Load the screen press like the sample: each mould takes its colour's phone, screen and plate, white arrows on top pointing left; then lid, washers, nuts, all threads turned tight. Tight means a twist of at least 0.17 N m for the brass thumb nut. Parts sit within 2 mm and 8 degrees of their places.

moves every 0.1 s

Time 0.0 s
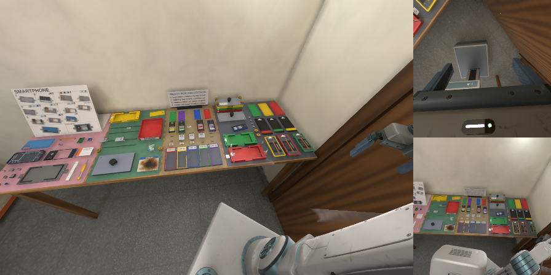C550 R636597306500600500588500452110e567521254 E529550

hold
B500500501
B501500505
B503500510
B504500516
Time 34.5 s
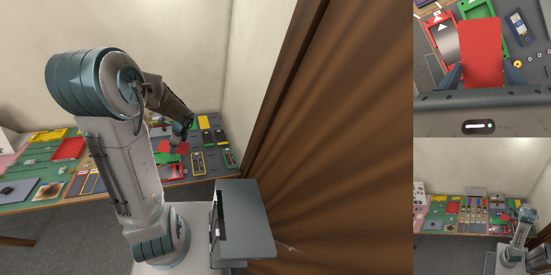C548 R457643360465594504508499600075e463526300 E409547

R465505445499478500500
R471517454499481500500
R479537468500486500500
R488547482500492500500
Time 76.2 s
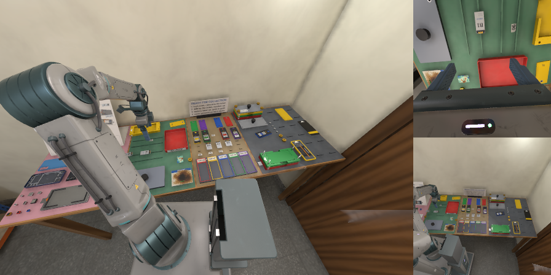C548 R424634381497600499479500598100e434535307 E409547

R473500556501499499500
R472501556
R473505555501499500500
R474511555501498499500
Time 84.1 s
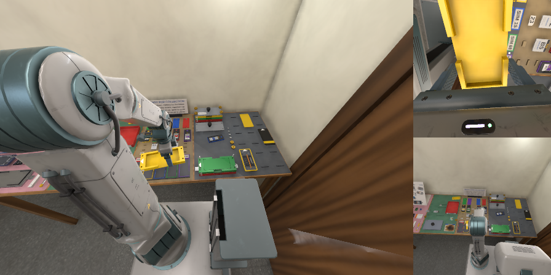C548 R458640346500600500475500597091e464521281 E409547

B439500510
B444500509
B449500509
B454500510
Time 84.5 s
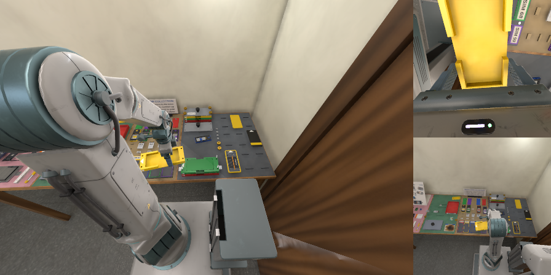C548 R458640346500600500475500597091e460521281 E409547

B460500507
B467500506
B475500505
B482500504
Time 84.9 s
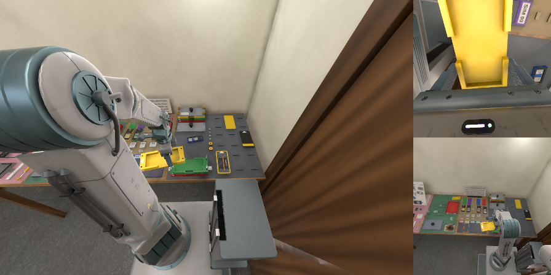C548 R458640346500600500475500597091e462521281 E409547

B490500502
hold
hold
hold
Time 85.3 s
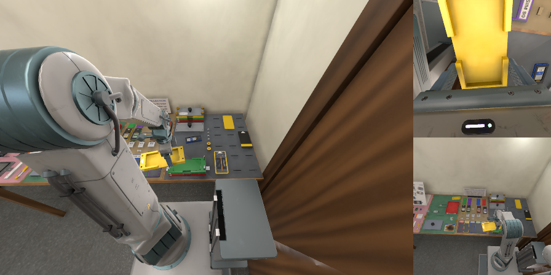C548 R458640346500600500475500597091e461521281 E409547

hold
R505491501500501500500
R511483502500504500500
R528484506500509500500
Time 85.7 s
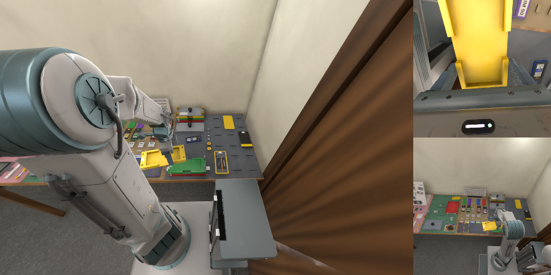C548 R460637346500600500477500597091e464521279 E409547

R542492510500513500500
R544509511499514500500
R536524508500512500500
R523531505500507500500
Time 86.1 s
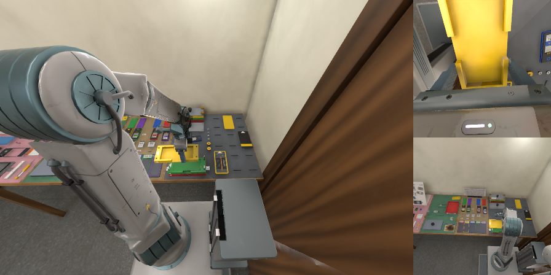C548 R477640350500600500496500600091e460522287 E409547

R511530503500503500500
R504523501
R501515500
R500507499
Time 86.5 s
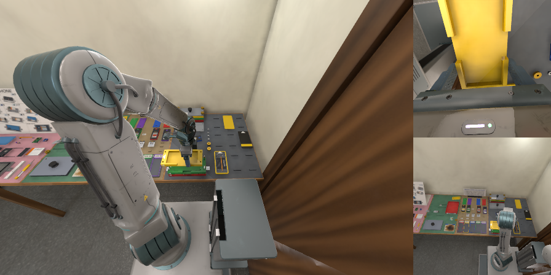C548 R480650351500600500499500600091e456526297 E409547

hold
hold
hold
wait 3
R499499500
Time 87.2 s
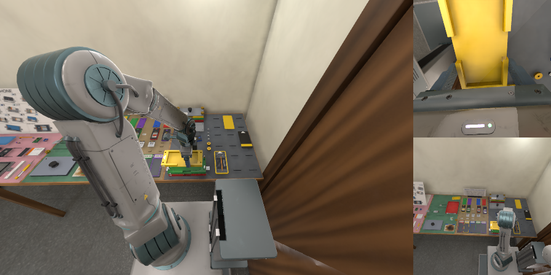C548 R480651351500600500499500600091e456526298 E409547

hold
hold
R500499500
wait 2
R502501500
R504502500
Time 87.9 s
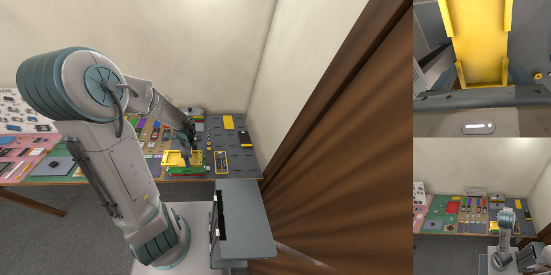C548 R480651351500600500499500600091e456526298 E409547

R505502500
R505502499500499500500
R505503499
R504503499
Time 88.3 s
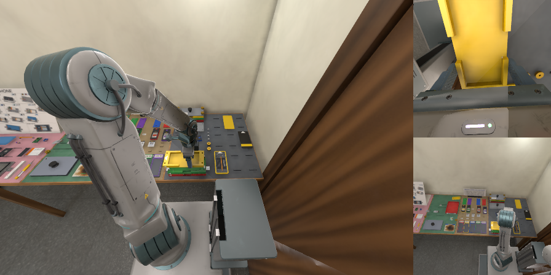C548 R482652351500600500498500600091e456526300 E409547

R505502500
R505502499500499501500
R504503499
R503504500
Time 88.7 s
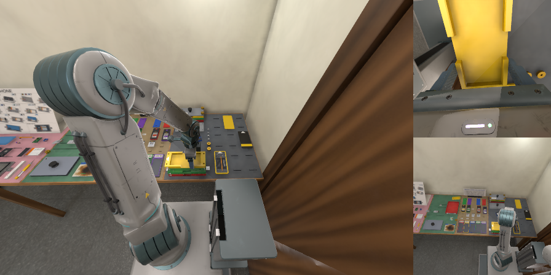C548 R484653350499600500497500600091e457527301 E409547

R502504500
R500505500
R500505500
R500505500
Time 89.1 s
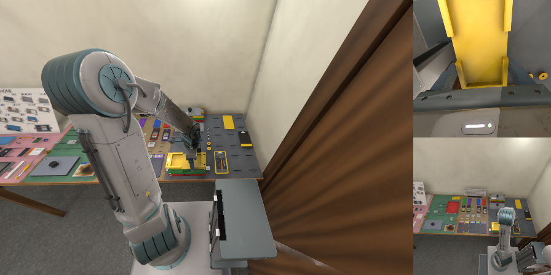C548 R484656351499600500497500600091e457528304 E409547

R500505500
R500505500
R500505500
R500505500
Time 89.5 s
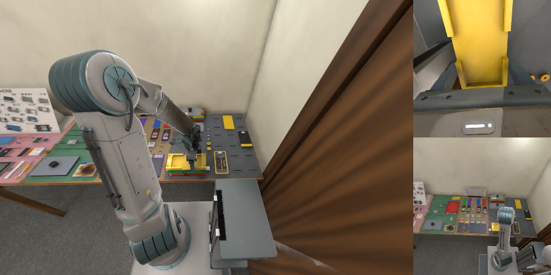C548 R484658351499600500497500600091e457529306 E409547

R500505500
R500505500
R499505500
R500506500
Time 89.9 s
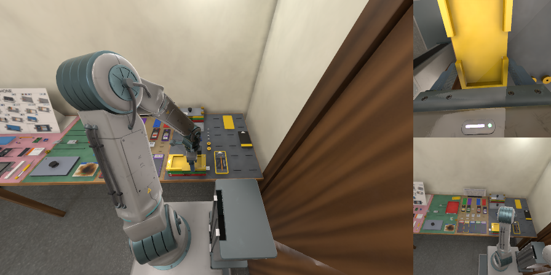C548 R484660351498600500497500600091e457530308 E409547

R500499500500500500500
R500497500500500499500
hold
hold
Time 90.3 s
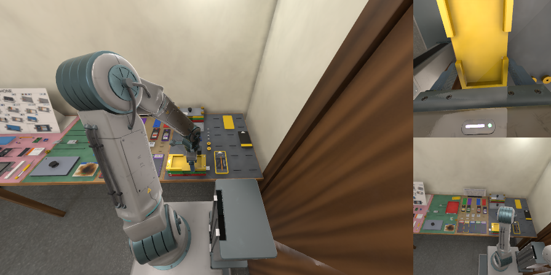C548 R484660351499600500497500600091e457530308 E409547

hold
hold
hold
R500501500
R500502500
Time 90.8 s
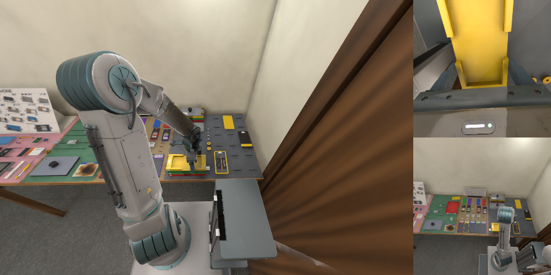C548 R484660351499600500497500600091e457530308 E409547

R500503500
R500504500501500499500
R499505500
R500498500500500500500
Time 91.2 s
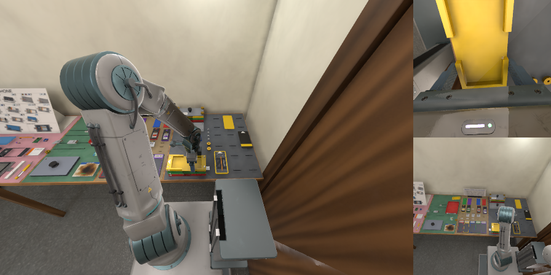C548 R484662351499600500497500600091e457530309 E409547

hold
hold
hold
hold
hold
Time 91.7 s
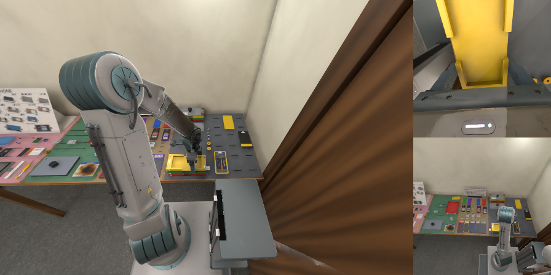C548 R485661351498600500497500600091e458530308 E409547

R499500500500500499500
R499502500
R499504499
R499505499
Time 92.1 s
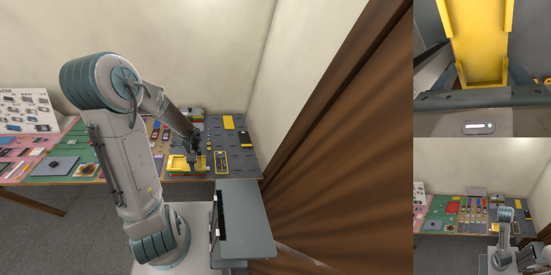C548 R484662350500600500497500600091e457530309 E409547

R499505500
R499504500500500500500
R500499500
hold
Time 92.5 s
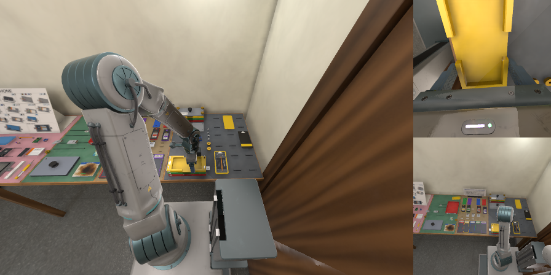C548 R484663350500600500497500600091e457531310 E409547

hold
hold
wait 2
R499501500
hold
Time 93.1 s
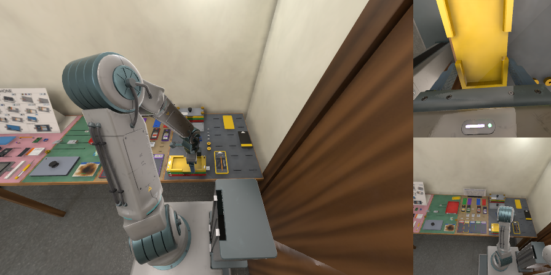C548 R484663351500600500497500600091e457531310 E409547

R499501500
hold
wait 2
R499501500
R499502500
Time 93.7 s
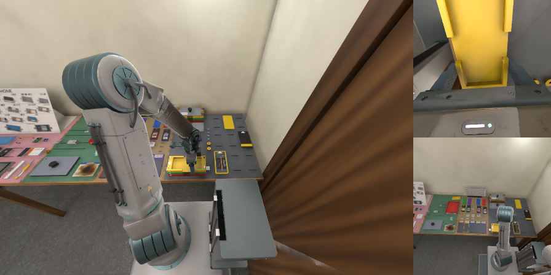C548 R484663351501600500497500600091e457531311 E409547

hold
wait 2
R500499500500500500500
hold
hold
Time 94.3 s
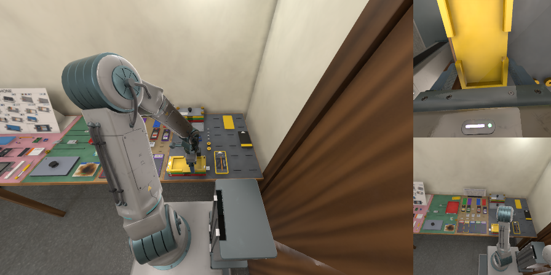C548 R484664350501600500497500600091e456531311 E409547

hold
R500500500500500500510
R500500500500500500509
hold
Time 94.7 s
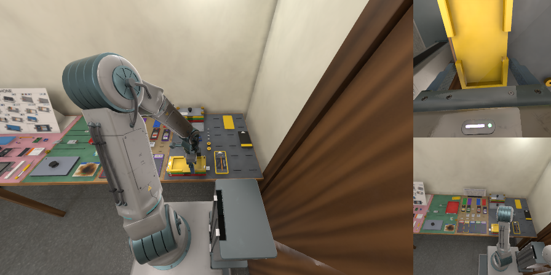C548 R484664350501600500497500600100e456531311 E409547

hold
R500496500
R500486500500501501500
R504477501501506501500
R515473503500518501500
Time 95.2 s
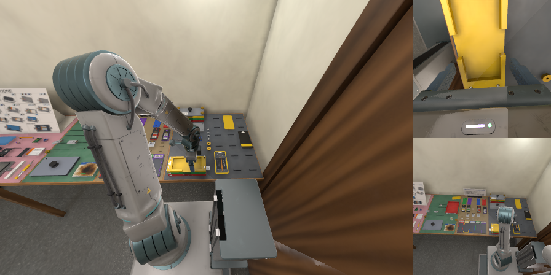C548 R485660351500600500498500600100e457529306 E409547

R523476505500528501478
R527484507500532500500
R528492506500533500500
R529497507500533500500
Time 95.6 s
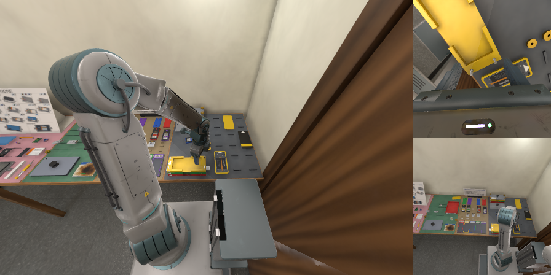C548 R496651353500600501544499590078e458528305 E409547

R529500507499533500500
R528500507499533500500e496513524
R528501507500533500500e497514524
R528503507500533500500
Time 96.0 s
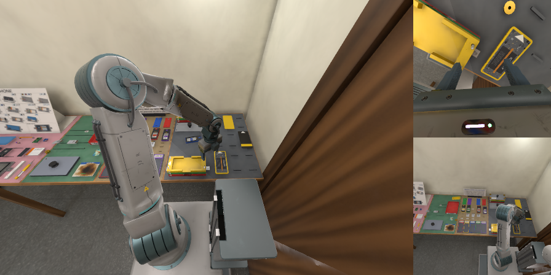C548 R508651356500600500581500558078e457534315 E409547

R528507506500533500500
R527514507500532500500
R524521506500528500500
R518528504500521500500
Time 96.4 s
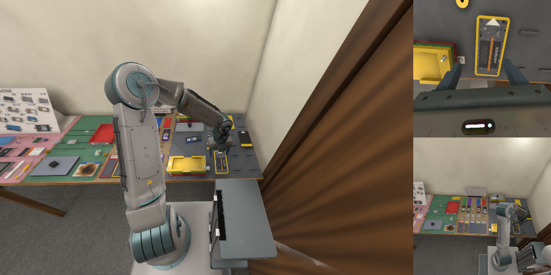C548 R519656359500600500599500515078e459542327 E409547

R511529502500514500500
R505523501
R502515501501502499500
hold
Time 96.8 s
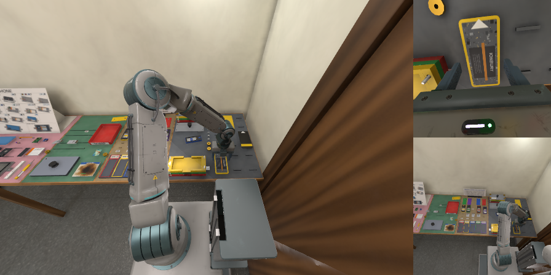C548 R523666360500600500600500502078e463548334 E409547

R499501500500500500500
hold
R500500500
hold
hold
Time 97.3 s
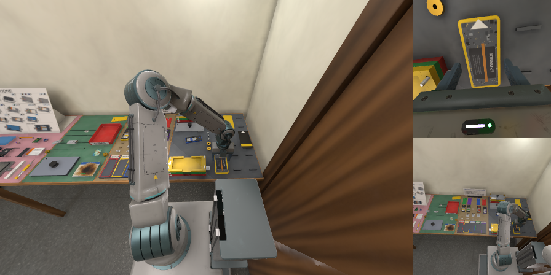C548 R523667360500600500600500502078e463548335 E409547

hold
R500505500500499500500
R501510500500498500500e502507507
R502512500
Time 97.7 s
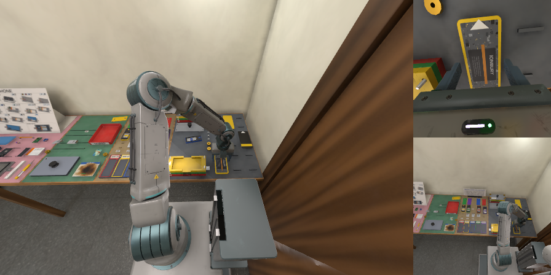C548 R523669360500600500600500503078e463550336 E409547

R501512500
R500511500
R500509500
hold
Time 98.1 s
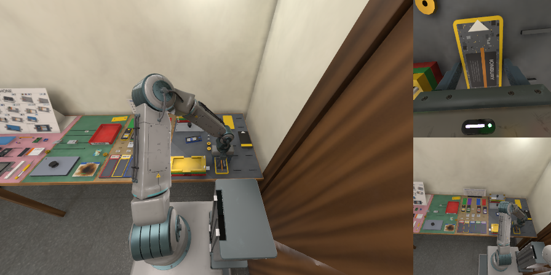C548 R523674360500600500600500503078e465552338 E409547

R500501500
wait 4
R501500500
hold
hold
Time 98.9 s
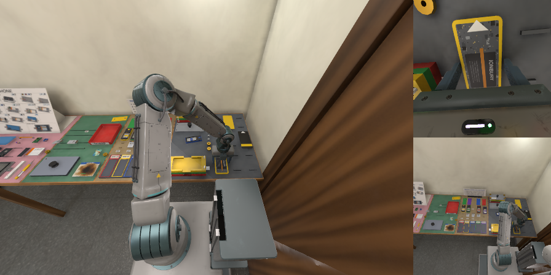C548 R523674360500600500600500503078e465552339 E409547

hold
R500500500500500500488
hold
hold
hold
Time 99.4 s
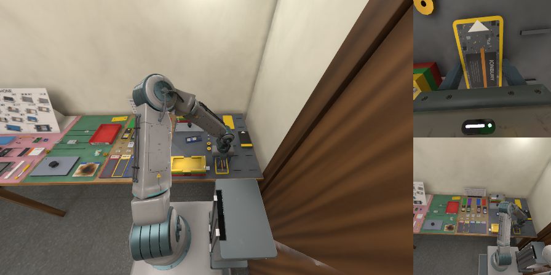C548 R523674360500600500600500503072e465553339 E409547

R499493500500499500494
R499481500
R495465498500495500500
R487451497500488500500
